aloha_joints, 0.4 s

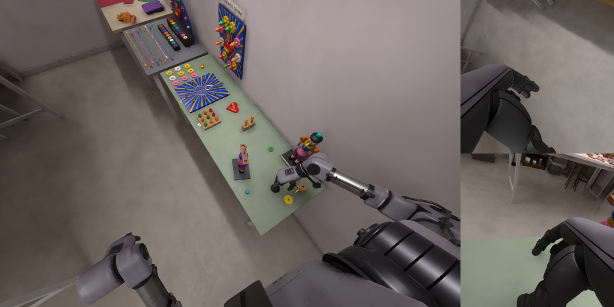R joints -33 53 119 83 -59 -45, 229 -327 161, -28 14 -95, 51 86 -2, 40, tips 15 9 125, 24 84 126, 5 43 74, -11 40 66, -27 38 59. L joints -15 3 140 -10 -108 -12, 276 328 274, -34 28 -90, -93 1 36, 96, tips 15 12 123, 26 -105 124, 5 -106 125, -16 -106 122, -40 -102 103. Torso joints 625. Base. Head -28 66. Camera 213 -28 935, 36 -19 -91, -47 -88 0
[-0.257, 0.052, 2.435, -0.177, -1.881, -0.209, 1.00, 0.015, 0.012, 0.123, 0.026, -0.105, 0.124, 0.005, -0.106, 0.125, -0.016, -0.106, 0.122, -0.040, -0.102, 0.103, -0.582, 0.933, 2.070, 1.444, -1.038, -0.787, 0.41, 0.015, 0.009, 0.125, 0.024, 0.084, 0.126, 0.005, 0.043, 0.074, -0.011, 0.040, 0.066, -0.027, 0.038, 0.059, 0.625, 0.000, 0.000, 0.000, -0.487, 1.150]

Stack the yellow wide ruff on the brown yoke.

[-0.257, 0.052, 2.435, -0.178, -1.881, -0.209, 1.00, 0.015, 0.012, 0.123, 0.026, -0.105, 0.124, 0.005, -0.106, 0.125, -0.016, -0.106, 0.122, -0.040, -0.102, 0.103, -0.629, 0.876, 1.843, 1.536, -0.989, -1.067, 0.42, 0.015, 0.008, 0.125, 0.024, 0.084, 0.126, 0.005, 0.043, 0.074, -0.012, 0.041, 0.065, -0.028, 0.038, 0.059, 0.625, 0.000, 0.000, 0.000, -0.487, 1.150]
